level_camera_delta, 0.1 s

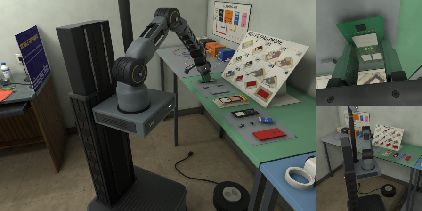R 276 513 1287, 35 93 8, -21 -1 98, 36. Base. Camera 540, -3 48 88, 100 6 0

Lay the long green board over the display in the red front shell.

R500501500500500500488 B500500500
